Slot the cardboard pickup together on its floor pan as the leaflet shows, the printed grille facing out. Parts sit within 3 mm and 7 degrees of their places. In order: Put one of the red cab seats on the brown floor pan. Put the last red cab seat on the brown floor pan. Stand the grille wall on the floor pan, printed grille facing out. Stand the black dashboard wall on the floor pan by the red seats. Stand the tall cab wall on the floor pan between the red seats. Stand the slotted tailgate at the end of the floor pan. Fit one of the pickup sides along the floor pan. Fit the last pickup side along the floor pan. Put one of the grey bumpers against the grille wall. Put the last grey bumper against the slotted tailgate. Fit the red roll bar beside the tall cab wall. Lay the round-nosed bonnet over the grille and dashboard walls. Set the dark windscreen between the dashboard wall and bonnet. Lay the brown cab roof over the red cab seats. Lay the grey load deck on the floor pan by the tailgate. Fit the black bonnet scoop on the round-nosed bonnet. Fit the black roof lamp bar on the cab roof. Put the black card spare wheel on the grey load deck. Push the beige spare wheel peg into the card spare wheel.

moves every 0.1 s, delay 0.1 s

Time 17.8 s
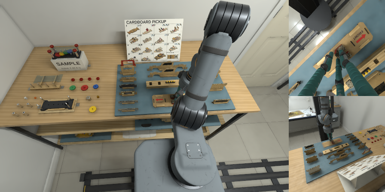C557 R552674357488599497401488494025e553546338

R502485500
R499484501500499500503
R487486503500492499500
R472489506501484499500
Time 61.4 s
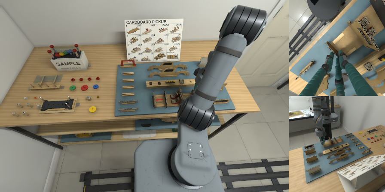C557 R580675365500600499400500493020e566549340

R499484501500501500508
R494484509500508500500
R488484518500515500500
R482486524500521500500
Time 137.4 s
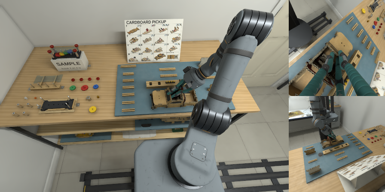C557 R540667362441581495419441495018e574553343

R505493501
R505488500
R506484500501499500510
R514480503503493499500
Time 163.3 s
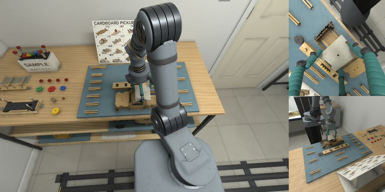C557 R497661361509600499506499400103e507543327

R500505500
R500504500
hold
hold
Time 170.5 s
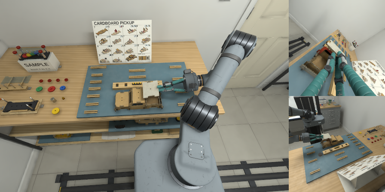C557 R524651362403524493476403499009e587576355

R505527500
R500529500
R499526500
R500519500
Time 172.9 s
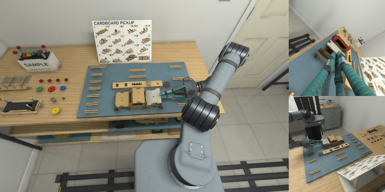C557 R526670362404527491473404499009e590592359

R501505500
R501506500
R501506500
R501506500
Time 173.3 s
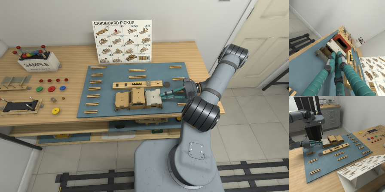C557 R526672362404527491473404499010e591594360

R500506500
R500506500
R500505501
hold
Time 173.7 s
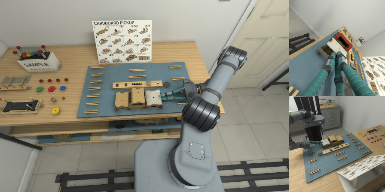C557 R526674362404527491473404499010e591597360

hold
R500500500
hold
R500500500500500499508
hold
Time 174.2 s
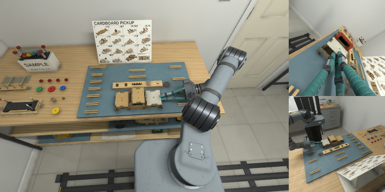C557 R526675362404527491473404499010e591596360

hold
hold
hold
hold
R503500500
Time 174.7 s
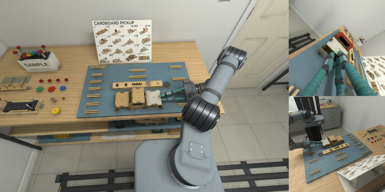C557 R526675362404528491472404499018e591596360

R507500500
R511500501
R512497502500500499530
R506484503502498498500
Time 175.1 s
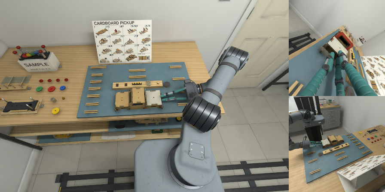C557 R530674362404528491472404499018e593595359

R498472504505494496500
R491471508510488492500
R488476512513483489500
R487484514514482488500
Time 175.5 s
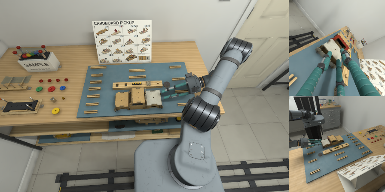C557 R529664365409539483464408484045e582578359

R487491513514482488500
R488495513515481488500
R488497514515481488500
R488500514514482488500
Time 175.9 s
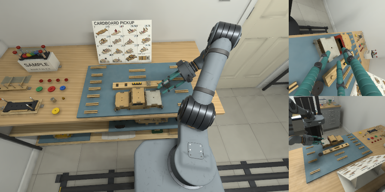C557 R524660371426560470457423453048e564567360

R488501514514482487500
R488502514515482487500
R488503514515482488500
R488505515515482488500
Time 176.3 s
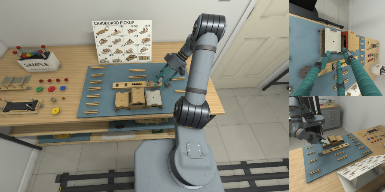C557 R518661377448579468461445426048e548561358

R488506515515482487500
R488506515515482487500
R488507515515482487500
R489508515515482487500
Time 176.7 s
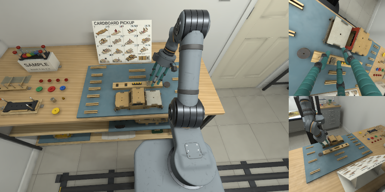C557 R513663383473593477477470408048e532557354

R489509515515482487500
R489510514514484488500
R489510513512486490500
R493512509508490493500
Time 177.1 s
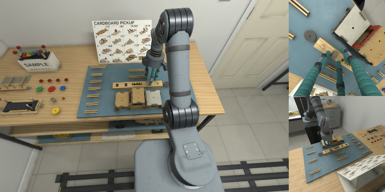C557 R509668390495600493499493400048e520555351

R497513505505494496500
R499508502
hold
hold
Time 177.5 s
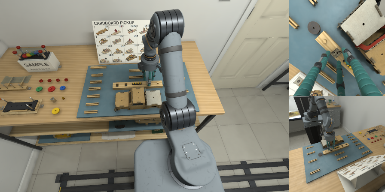C557 R507672392500600500507500400048e517557351

R501500500500500499500
hold
R500500500
hold
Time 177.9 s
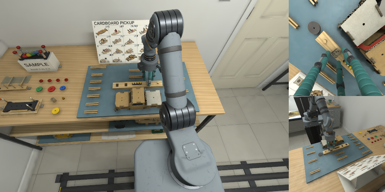C557 R507672392501600500507500400048e516557351

hold
R500506499
R500511499
R500513500
R500511500
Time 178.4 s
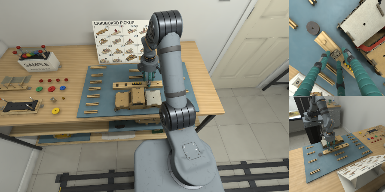C557 R507675392501600500507500400048e516559353

R500507500
hold
hold
R500499500500500500481
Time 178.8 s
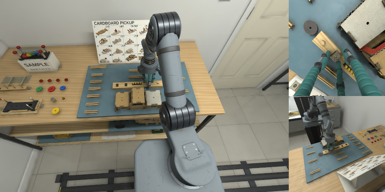C557 R507677392501600500507500400048e515559354

hold
hold
hold
hold
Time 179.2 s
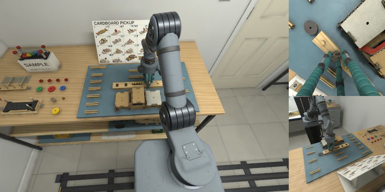C557 R507677392501600500507499400034e515559354

hold
hold
hold
R500500500500500500506
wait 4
R500492500
R499483500
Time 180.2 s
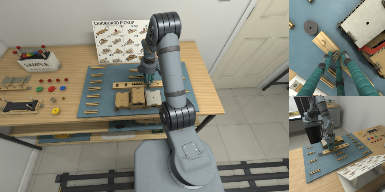C557 R507676392501600500507500400033e516559353

R496475496499495500500
R491470492499490500500
R484472487500483500500
R479477483500478500500
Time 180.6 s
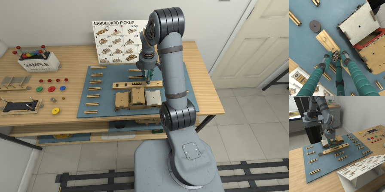C557 R503664388501600500521500402033e515552346

R477482482499475500500
R477486481499475500500
R477489481499475500500
R477491481499475500500
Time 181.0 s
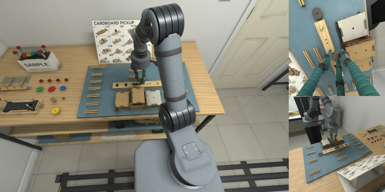C557 R493657380501600500557499418033e511547338

R477494482499475500500
R477496482499475500500
R477497481500476500500
R477498481500476501500
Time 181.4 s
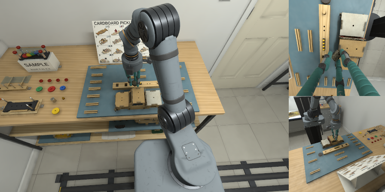C557 R483655372501600499583498445033e507546332

R477500481499475501500
R478502481499475500500
R478506481500475500500
R478510482500476501500e483502493
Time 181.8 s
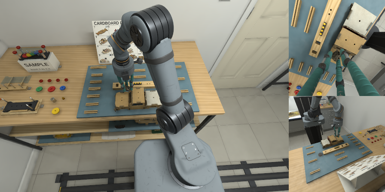C557 R473656364501600499598499480033e502546329

R480516484500479501500
R484521486500483500500
R491521492500490500500
R497517497500496501500
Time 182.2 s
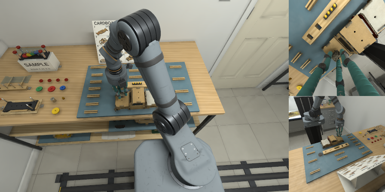C557 R466664358501600499600499506033e494548329

R499509499
R500503500500500500500
hold
hold
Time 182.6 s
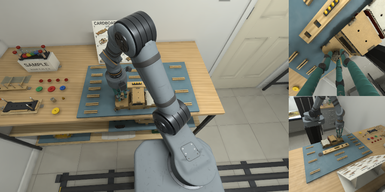C557 R466667358501600499600499507033e493549330

hold
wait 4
R500501500
R500503500500500501500
R501504501
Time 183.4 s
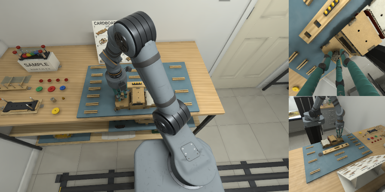C557 R466667358500600499600500507033e493549330

R501505500
R501504500
R500503500
R500503500
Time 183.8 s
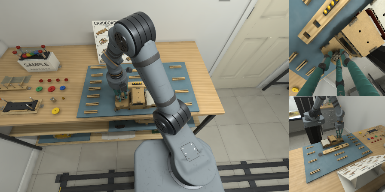C557 R466669358500600499600500507033e493550331

R500504500
R500504500
R500504500
R500503500
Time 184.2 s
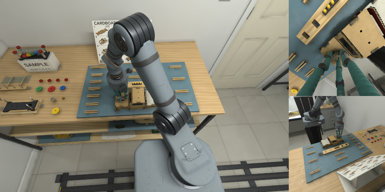C557 R466671358500600499600500507033e492551332

hold
hold
R500502500500500501510
R500502500500500501509
hold
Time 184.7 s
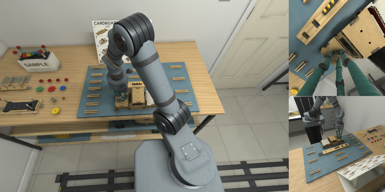C557 R466671358499600499600501507035e492551332

R500500500
hold
hold
hold
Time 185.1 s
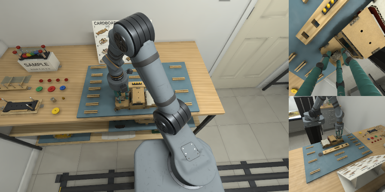C557 R466671358499600499600501507042e492551332

hold
R500496500
R500493500
R500489500
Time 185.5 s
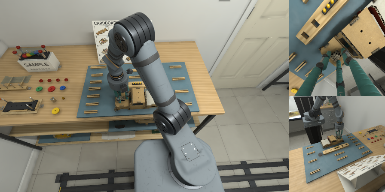C557 R467670358499600499600501507042e493550331

R500486501500501499496
R503482506500507499500
R507481511499515500500
R510484517499521500500
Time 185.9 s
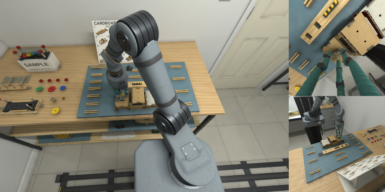C557 R467663360500600499600500499038e497547329

R512489520500525500500
R512493521500527499500
R512496521500527499500
R512498521500527500500
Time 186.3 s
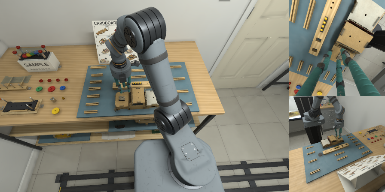C557 R472658368500600499592500462038e500548333

R512499521500527500500
R513500521500527499500
R512502520501526499500
R512504520501526500500
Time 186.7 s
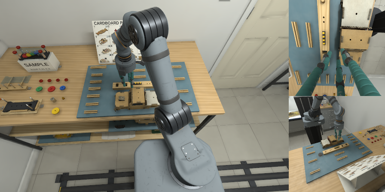C557 R478658377500600499569499427038e502550338

R512504521501527500500
R512506521500527500500
R511510520500526500500
R511515519500524499500
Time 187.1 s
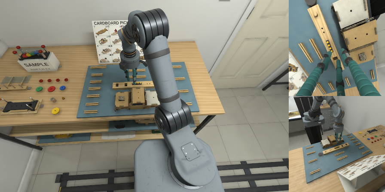C557 R483661387500600499534499406038e504554344

R510518516501521499500
R507519510501514500500
R503518505501507500500
R501511502
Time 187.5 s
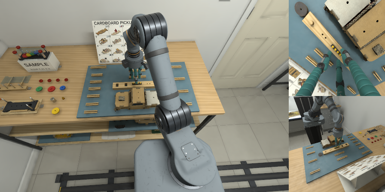C557 R487669392501600499507499400038e504560350

hold
R500500500
hold
hold
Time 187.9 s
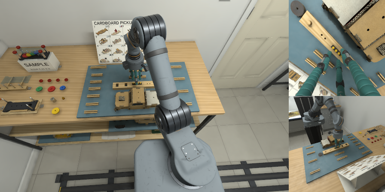C557 R487671393501600500506500400038e503560350

hold
hold
R501507500
R501514501500500501500
R501516501
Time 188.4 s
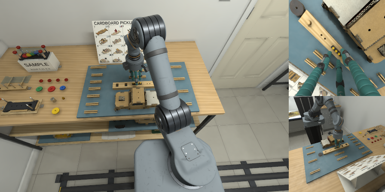C557 R487674393501600500507500400038e503561352

R500514500
R500508499
R500502500500500500500
hold
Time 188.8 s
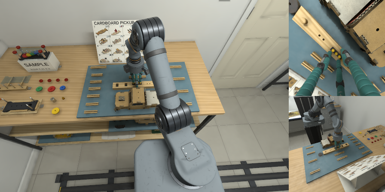C557 R487677393500600499506499400038e503563353

R500500500500500500479
hold
hold
R500500500
hold
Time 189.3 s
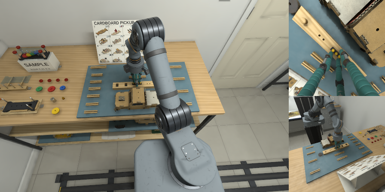C557 R487677393500600499506499400021e503563353

hold
hold
hold
R500492500
R500483499500499500500
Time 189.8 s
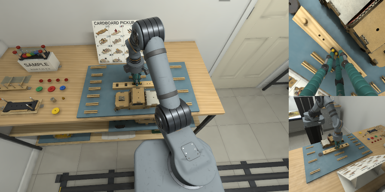C557 R487677393500600499506499400020e503563352

R500475495500494500500
R501472490500487500500
R502474485499480500500
R502478482499475499500
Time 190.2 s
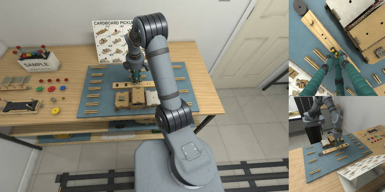C557 R487666390500600500520500402020e506555346

R502483481499473499500
R502486479499473500500
R502489479499474500500
R502490480500474500500
